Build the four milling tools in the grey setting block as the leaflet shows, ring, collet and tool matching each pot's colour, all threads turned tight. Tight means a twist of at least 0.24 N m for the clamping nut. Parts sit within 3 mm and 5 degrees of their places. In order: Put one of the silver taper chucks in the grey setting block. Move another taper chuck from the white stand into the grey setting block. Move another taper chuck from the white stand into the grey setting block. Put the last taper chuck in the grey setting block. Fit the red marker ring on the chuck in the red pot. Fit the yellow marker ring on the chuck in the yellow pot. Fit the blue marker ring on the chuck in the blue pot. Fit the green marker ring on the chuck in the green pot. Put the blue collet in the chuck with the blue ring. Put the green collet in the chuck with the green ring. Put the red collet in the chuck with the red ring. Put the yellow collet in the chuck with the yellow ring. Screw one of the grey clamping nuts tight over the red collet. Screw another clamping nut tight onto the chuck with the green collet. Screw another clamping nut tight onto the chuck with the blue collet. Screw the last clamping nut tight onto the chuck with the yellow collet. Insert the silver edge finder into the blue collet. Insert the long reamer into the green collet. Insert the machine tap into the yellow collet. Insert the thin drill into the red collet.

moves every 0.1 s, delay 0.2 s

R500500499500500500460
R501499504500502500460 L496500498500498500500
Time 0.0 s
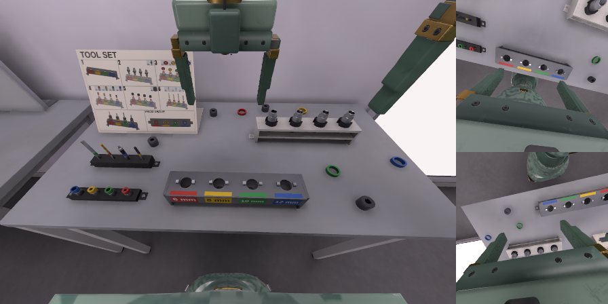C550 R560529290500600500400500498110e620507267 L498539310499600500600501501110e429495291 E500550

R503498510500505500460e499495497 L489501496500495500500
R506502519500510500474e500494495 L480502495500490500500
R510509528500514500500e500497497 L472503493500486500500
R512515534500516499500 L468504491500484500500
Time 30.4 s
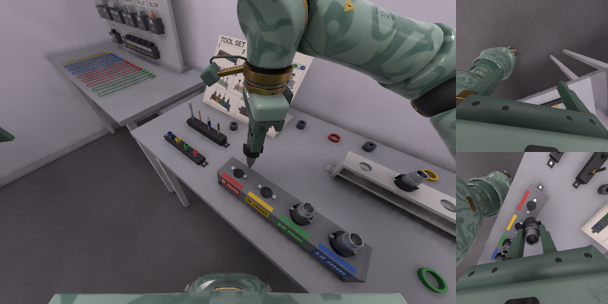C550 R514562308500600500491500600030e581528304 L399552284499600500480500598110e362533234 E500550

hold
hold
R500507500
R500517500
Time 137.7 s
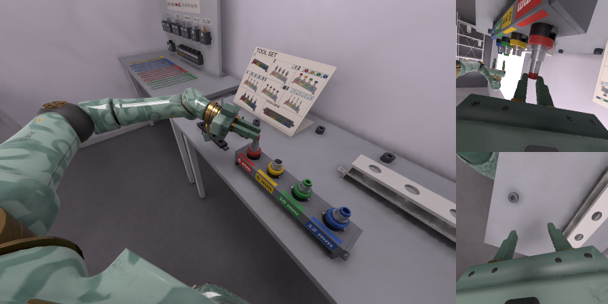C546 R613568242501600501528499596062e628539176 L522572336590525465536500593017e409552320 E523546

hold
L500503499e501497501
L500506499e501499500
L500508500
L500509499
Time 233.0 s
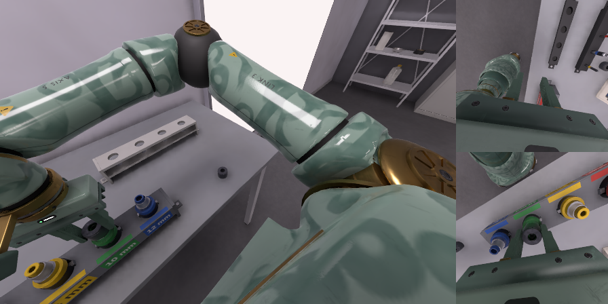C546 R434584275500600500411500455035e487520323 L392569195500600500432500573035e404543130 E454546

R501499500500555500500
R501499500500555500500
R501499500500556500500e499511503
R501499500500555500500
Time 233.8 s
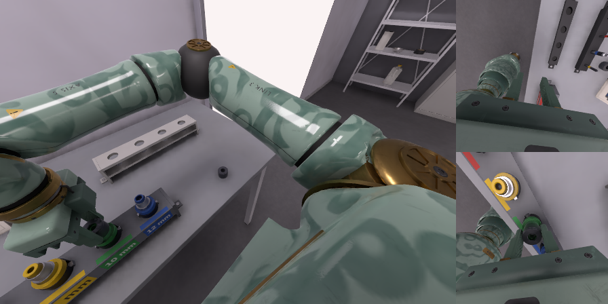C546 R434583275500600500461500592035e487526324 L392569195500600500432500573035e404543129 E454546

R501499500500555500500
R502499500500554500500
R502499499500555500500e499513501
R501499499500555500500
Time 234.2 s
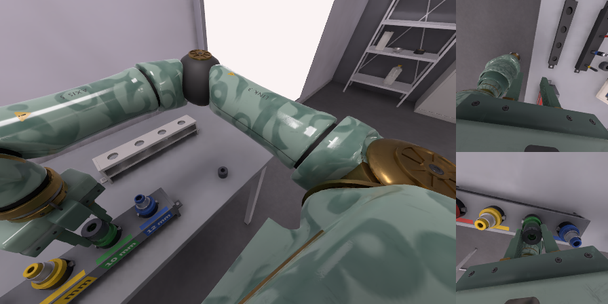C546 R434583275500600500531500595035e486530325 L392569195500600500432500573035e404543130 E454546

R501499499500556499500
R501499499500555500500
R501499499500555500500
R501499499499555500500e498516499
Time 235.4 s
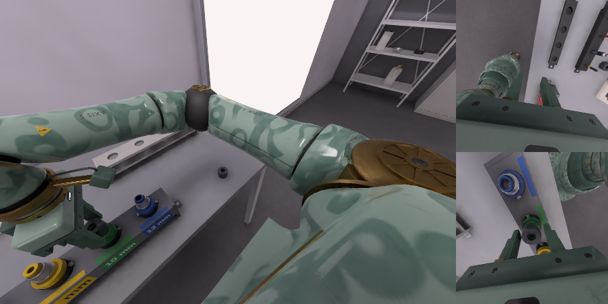C546 R434583275500600500558501418047e485544324 L392569195500600500432500573035e404543130 E454546

R500500500500487500500
R500500500500474500500
R501499500500461500500
R501499500500450500500
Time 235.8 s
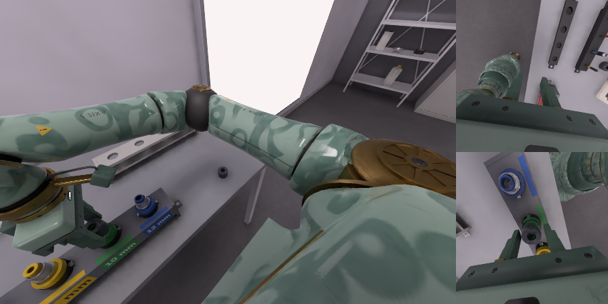C546 R434583275500600500560500420047e485544324 L392569195500600500432500573035e404543130 E454546

R501499500500446500500e501489501
R500500500500445500500
R500500500500445500500
R500499500500445500500
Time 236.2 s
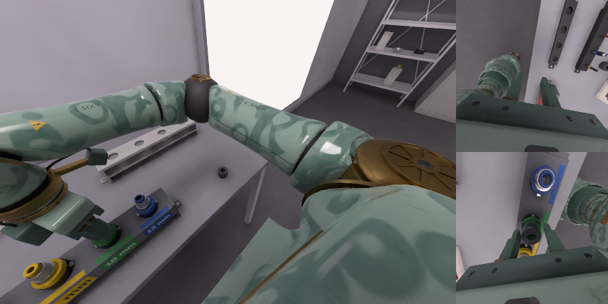C546 R434583275500600500598500480047e485539325 L392569195500600500432500573035e404543130 E454546

R501499499500445500500
R501499500500445501500
R501499500500445501500
R500499500500446500500
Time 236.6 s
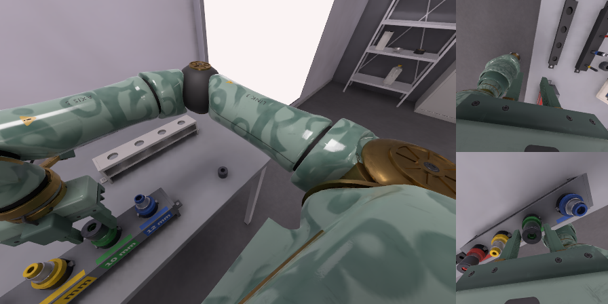C546 R434583275500600500582500558047e486533325 L392569195500600500432500573035e404543130 E454546

R500499500500445500500e501492499
R500500500500445500500
R501500500500444500500
R501499500500445500500
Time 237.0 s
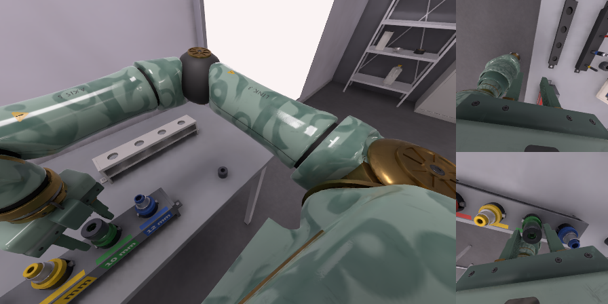C546 R434583275500600500514500599047e486528324 L392569195500600500432500573035e404543130 E454546

R500499500500445500500
R500500500500445500500
R500499500500445500500
R501499500500445500500
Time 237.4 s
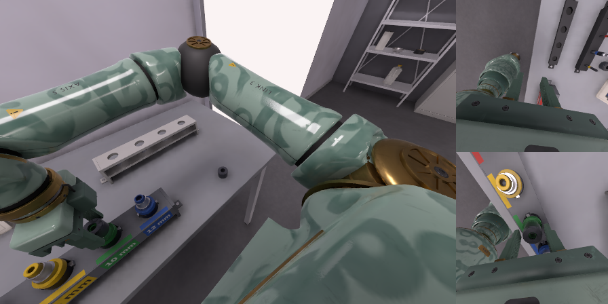C546 R434583275500600500437499578047e487524324 L392569195500600500432500573035e404543130 E454546

R500499500500445500500e500497499
R501500500500445500500
R500500500500445500500
R500499500500445500500
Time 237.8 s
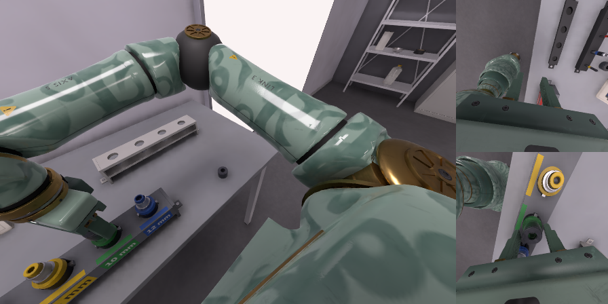C546 R434583275499600500400499507047e487521323 L392569195500600500432500573035e404543130 E454546

R501499500500445500500
R501500500501445500500
R501500500501445500500
R500499499500447500500
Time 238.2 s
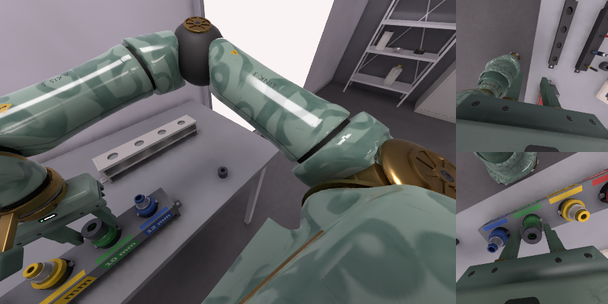C546 R434583275499600500426499432047e488518322 L392569195500600500432500573035e404543130 E454546

R500499499500458499500
R500499500500471500500
R500499500500484500500
hold
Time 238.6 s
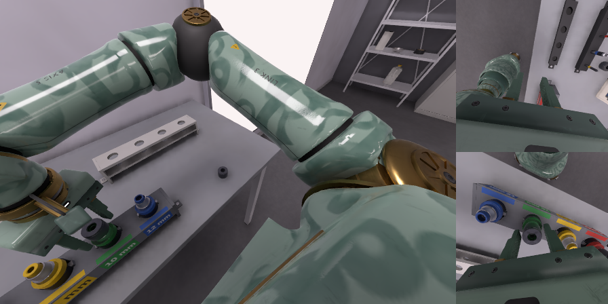C546 R434583275499600500485500401047e488516321 L392569195500600500432500573035e404543130 E454546

R501500500
R501500500500501500460
R501500500500500500460
R500499500500500500465
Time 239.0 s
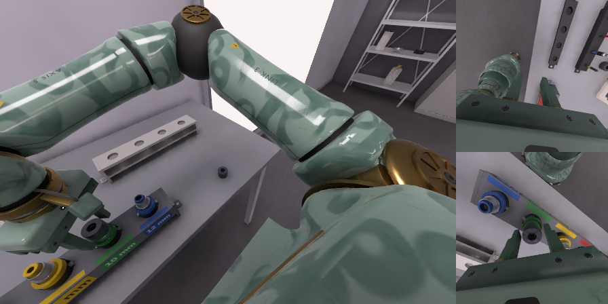C546 R434583275500600500506500400047e488516321 L392569195500600500432500573035e404543130 E454546

hold
hold
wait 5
R500499500500512500500
R500499500500526500500
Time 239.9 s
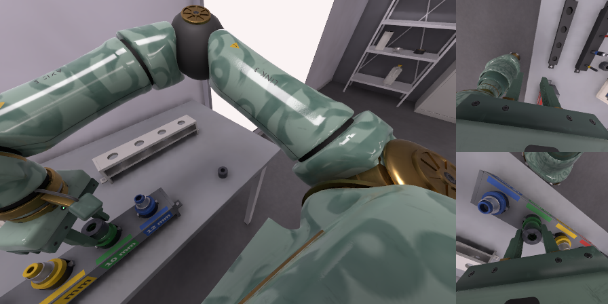C546 R434583275500600500505500400035e488516321 L392569195500600500432500573035e404543130 E454546

R500499500500539500500
R500499500500548501500e500506503
R500499500500552501500
R500498500500553500500
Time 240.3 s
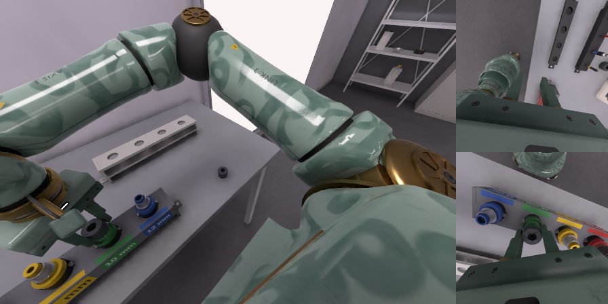C546 R434583275500600500472500404035e488516321 L392569195500600500432500573035e404543130 E454546

R500498500500553500500
R500498500500554501500
R500498501500553501500
R501498501500553500500
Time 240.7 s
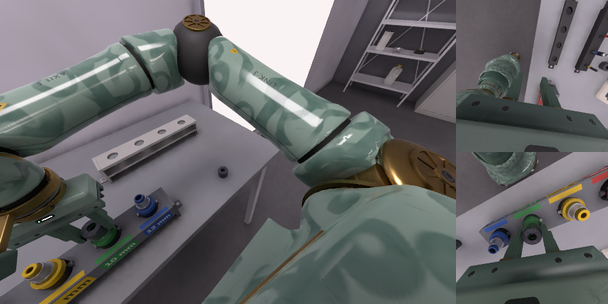C546 R434583274500600500413500451035e487518322 L392568195500600500432500573035e404542130 E454546

R501498500500553500500e499508502
R501498500501554500500
R501498500500553500500
R501498500500553500500
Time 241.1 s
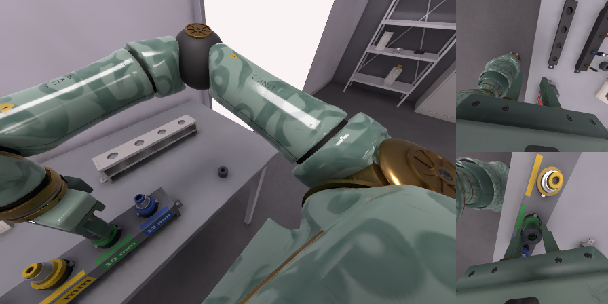C546 R434583275500600500402500518035e487521323 L392568195500600500432500573035e404542130 E454546

R501498500500553500500
R501498500500553500500
R501498500500553500500
R501498500500554500500e498512501
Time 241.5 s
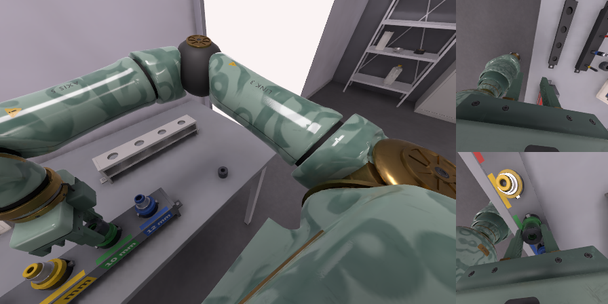C546 R434583275500600500444500583035e487524324 L392569195500600500432500573035e404543130 E454546

R501498500500553500500
R501498500500553500500
R501498500500553500500
R501498499500553500500
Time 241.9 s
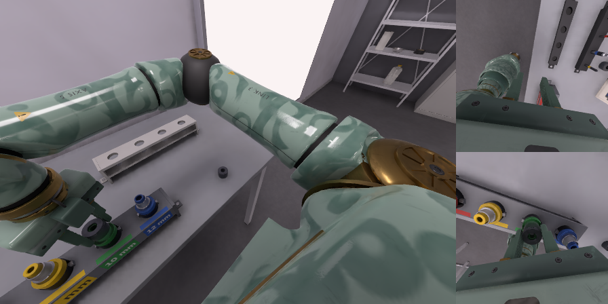C546 R434583275500600500529500596035e487529325 L392569195500600500432500573035e404543130 E454546

R501499499500553500500
R501499499500554500500
R501499500500554500500
R501500500500552500500
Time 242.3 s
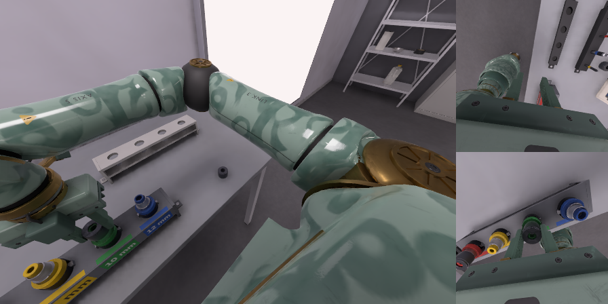C546 R434583275499600501582500557034e486533325 L392569195500600500432500573035e404543130 E454546

R501500500499543500500
R501500500499531500500
R501500500500516499500
hold
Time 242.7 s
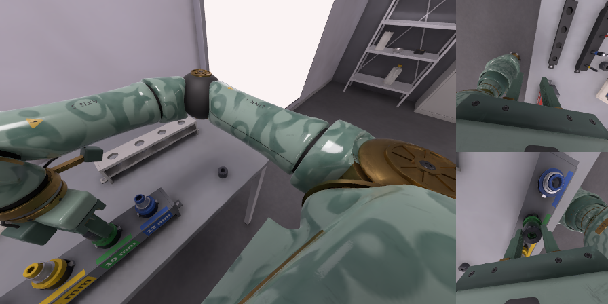C546 R434583275499600500598501479036e486538325 L392569195500600500432500573035e404543130 E454546

R501500499500501500500
hold
hold
R501500499500500500520
hold
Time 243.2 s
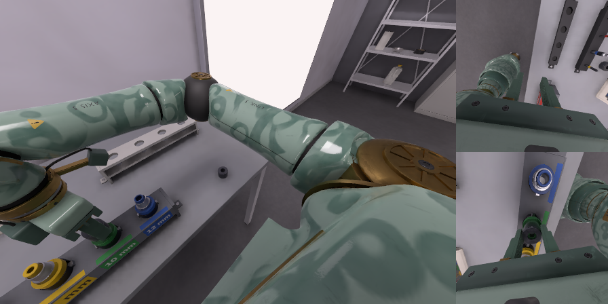C546 R434583275500600500594500465035e485538325 L392569195500600500432500573035e404543129 E454546

hold
hold
R500500500500498500500
R500499500500488500500
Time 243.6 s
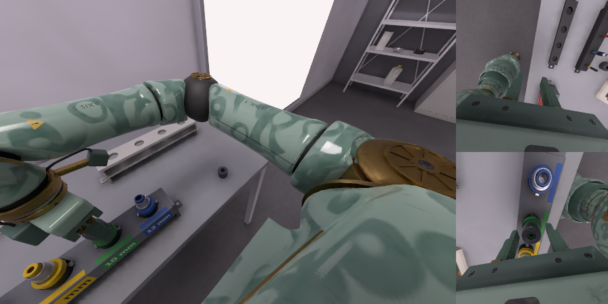C546 R434583275500600500594500466055e485538325 L392569195500600500432500573035e404543130 E454546

R500499500500475500500e500497500
R501499500500460500500
R501500500500450500500
R500499500500445501500
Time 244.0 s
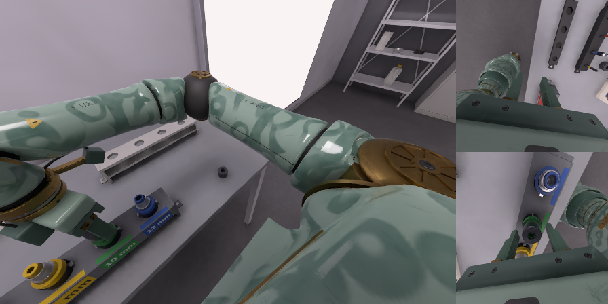C546 R434583275500600500599500483055e485538325 L392569195500600500432500573035e404543130 E454546

R500499500500444500500
R501499500500444500500
R500499500500445500500
R500500500500444500500
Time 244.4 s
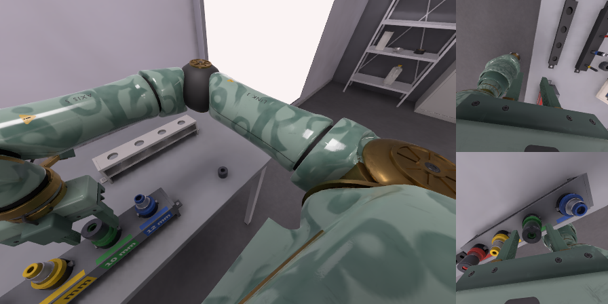C546 R434583275500600500582500558055e486532325 L392569195500600500432500573035e404543130 E454546

R501500500500444500500e501492499
R501499500500444500500
R500499500500446500500
R500499500500458500500
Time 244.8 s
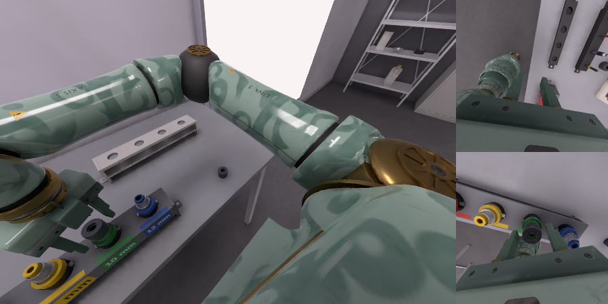C546 R434583275500600500513500599055e486527324 L392569195500600500432500573035e404543130 E454546

R501499500500471500500
R501500500500485500500
R501500500500495500500
hold
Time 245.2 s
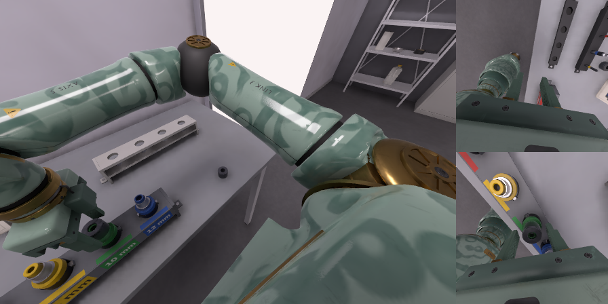C546 R434583275500600501451499587055e487524324 L392569195500600500432500573035e404543130 E454546

R500499500
R500498500
R500490499
R502481501500499500500
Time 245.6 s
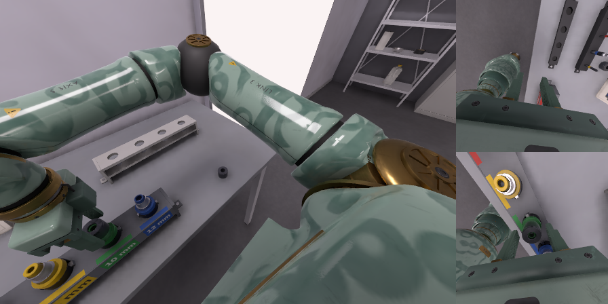C546 R434583275500600501447499585055e487524324 L392569195500600500432500573035e404543130 E454546

R511477509500495500500
R521479519500491500500
R531489529500488500500
R537499534500486500500
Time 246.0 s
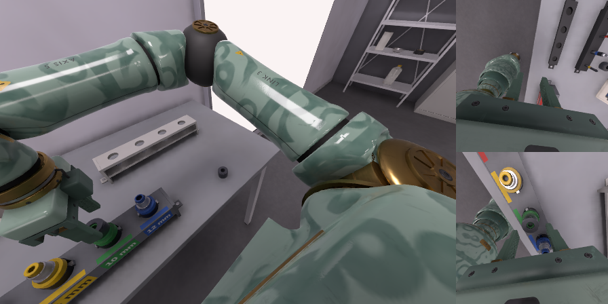C546 R437576277500600501443499582055e489520325 L392569195500600500432500573035e404543130 E454546

R540506536500484500500e544505531
R539509535500485499500
R539511535500485499500
R539513535500485499500
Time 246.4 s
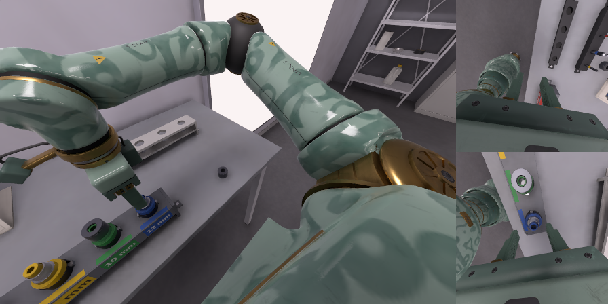C546 R452576291498600500427499568055e505518337 L392569195500600500432500573035e404543129 E454546

R539514535500485499500
R539515535500485499500
R539517535500484500500
R538519534501484500500
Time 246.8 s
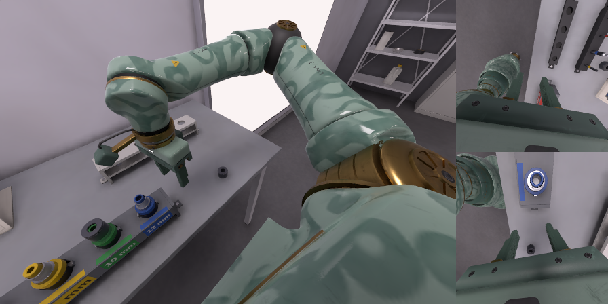C546 R468581307499600500414499550055e526521346 L392569195500600500432500573035e404543129 E454546

R538521533501485499500
R536522532501485499500
R533524529500486499500
R528524524500488499500
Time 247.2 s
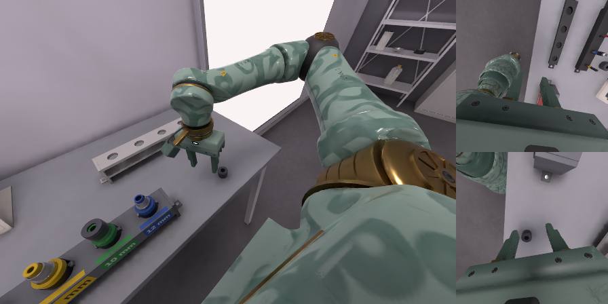C546 R482588319498600500405498532055e548526349 L392569195500600500432500573035e404543129 E454546

R519522517501491499500
R511517510501493500500
R504510504
hold
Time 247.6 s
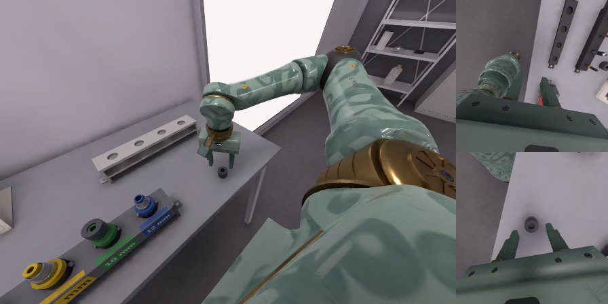C546 R494599330499600500401499513055e563532347 L392569195500600500432500573035e404543129 E454546

hold
hold
R501509500
R501518500501500499500
R500523500
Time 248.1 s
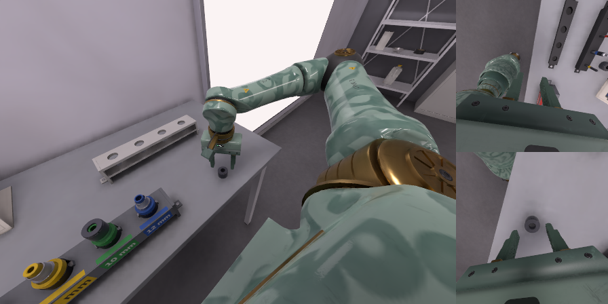C546 R494601331499600500401499511055e564533347 L392569195500600500432500573035e404543130 E454546

R500521500500500500500
R500515500
R501507500
R500502500
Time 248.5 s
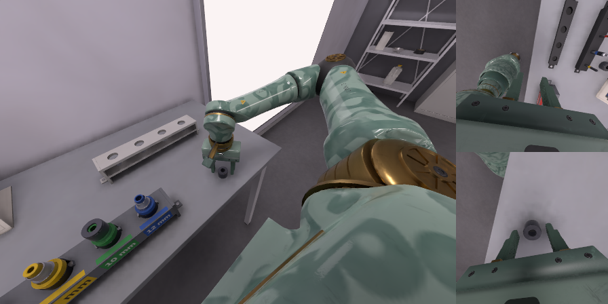C546 R494610331500600500401500512055e562536348 L392569195500600500432500573035e404543130 E454546

hold
hold
R501500500500500500460
R501500500500500500460
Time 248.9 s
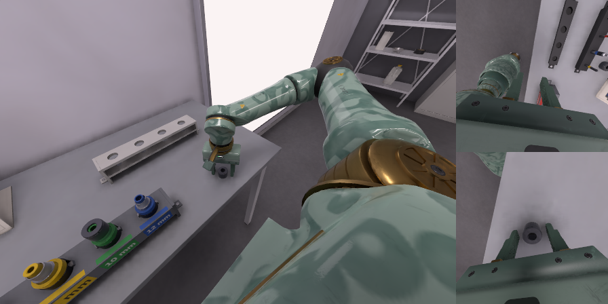C546 R494612331500600500401500512055e562537348 L392569195500600500432500573035e404543130 E454546

R500499500500500500460
R500499500500500500490
R500499500500500500490
R500500499500500500490
hold
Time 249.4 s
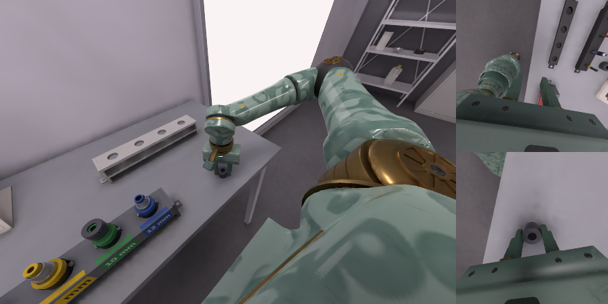C546 R494612331500600500401500512035e562537348 L392569195500600500432500573035e404543130 E454546

hold
R501499500
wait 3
R499490499500500501500
R496480497
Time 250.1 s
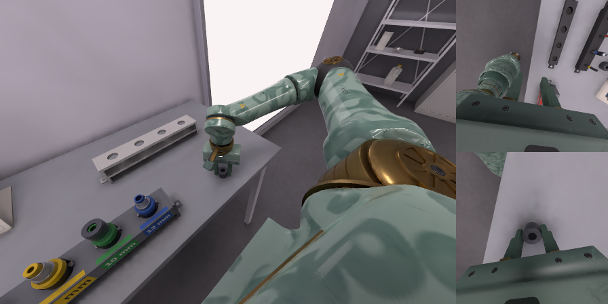C546 R494612331500600500401500512035e562537348 L392569195500600500432500573035e404543130 E454546

R488471490500500501500
R480466482501500502500
R473465475501500503500e471482503
R469466472500500503500e464480502
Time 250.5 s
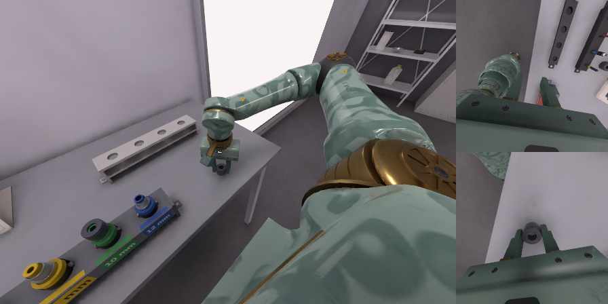C546 R492604329498600500401498512035e561535348 L392569195500600500432500573035e404543129 E454546

R467468470500500503500e461481501
R466470469500500503500e459484499
R466472469500500503500e458484496
R464472468499500503500e457483493
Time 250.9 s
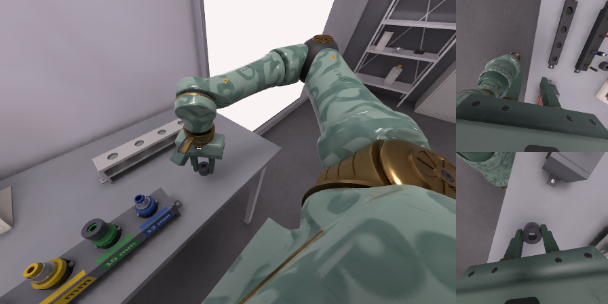C546 R480590318495600502401494512035e546527349 L392569195500600500432500573035e404543130 E454546

R464475467499500503500
R464476466500500504500
R465480468
R469485472500500503500
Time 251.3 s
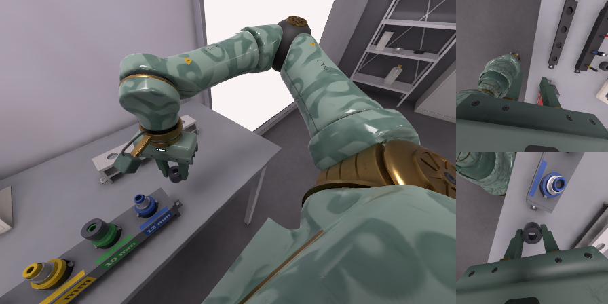C546 R465578304491600502401491512035e528519346 L392568195500600500432500573035e404543130 E454546

R476493479
R484499486500499502500
R493502493
R498501498500500501500
